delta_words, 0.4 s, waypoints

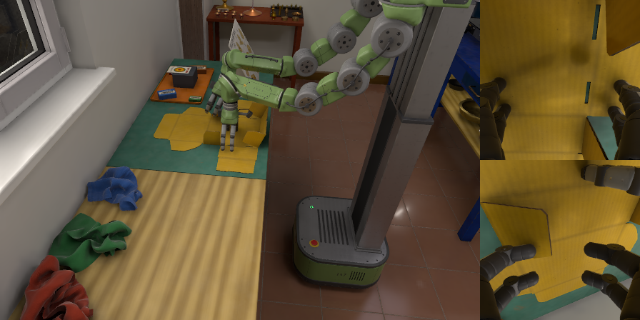R -111 825 1375, -38 89 -27, -11 -34 -94, 51, tips 18 -33 132, 18 34 133, -18 33 132, -18 -34 132. L -26 862 1239, -1 100 0, -12 0 -99, 126, tips 19 73 147, 18 -73 146, -18 -73 147, -18 72 147. Base. Camera 877, 1 62 78, 100 -2 0

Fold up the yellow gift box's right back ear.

R right 7 up 33 away 12 tipaway 4 ccw 1 tipright 4 open 7t500496505i500504506m500505506r500496506 L right 2 down 14 near 1 tipaway 0 close 11t499493501i500506502m500503501r500498501 B500500500
